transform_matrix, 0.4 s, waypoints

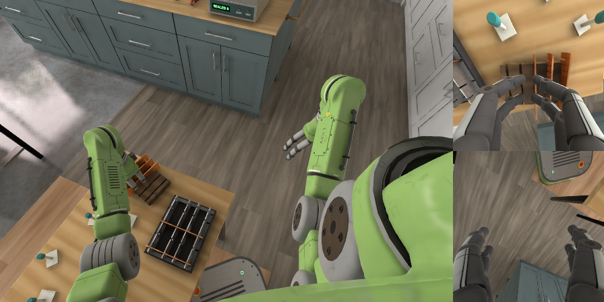R 384 -414 973, 0 0 -100, 19 98 0, 126, tips 18 -74 147, 18 74 147, -18 74 147, -18 -74 147. L 533 186 848, -1 0 -100, 86 51 0, 10, tips 19 13 146, 18 -13 146, -18 -13 146, -18 13 146. Base. Camera 99 -23 1593, 51 -17 -85, -32 -95 0
right matrix: -0.982 0.191 0.000 0.384 0.191 0.982 0.003 -0.414 0.001 0.003 -1.000 0.973; gripper: 0.126; thumb: 0.018 -0.074 0.147; index: 0.018 0.074 0.147; middle: -0.018 0.074 0.147; ring: -0.018 -0.074 0.147
left matrix: -0.507 0.862 -0.007 0.533 0.862 0.507 0.003 0.186 0.007 -0.005 -1.000 0.848; gripper: 0.010; thumb: 0.019 0.013 0.146; index: 0.018 -0.013 0.146; middle: -0.018 -0.013 0.146; ring: -0.018 0.013 0.146
base: 0.000 0.000 0.000

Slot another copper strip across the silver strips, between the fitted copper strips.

right matrix: -0.982 0.191 0.000 0.384 0.191 0.982 0.004 -0.414 0.001 0.004 -1.000 0.973
left matrix: -0.568 0.823 0.000 0.550 0.823 0.568 0.000 0.189 0.000 0.000 -1.000 0.838; thumb: 0.019 0.012 0.147; middle: -0.018 -0.012 0.146
base: 0.000 0.000 -0.001
